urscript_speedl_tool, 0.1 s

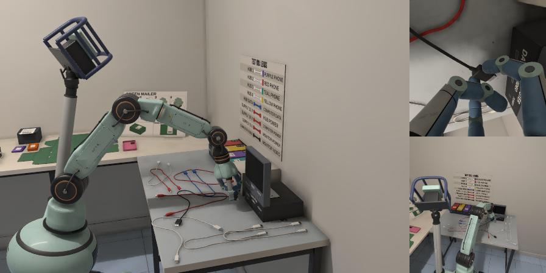R 92 670 1334, 22 97 -10, 88 -24 -40, 25, tips 0 28 101, 16 6 139, -15 3 141. Base. Camera 710, -1 30 95, 100 2 0

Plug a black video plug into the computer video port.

speedl(in_tool([0.000, 0.000, 0.000, 0.00, 0.00, 0.00]), a=5)
rq_move(237)
set_thumb([0.000, 0.000, 0.000])
set_index([0.000, 0.000, 0.000])
set_middle([0.000, 0.000, 0.000])
set_base([0.000, 0.000, 0.00])
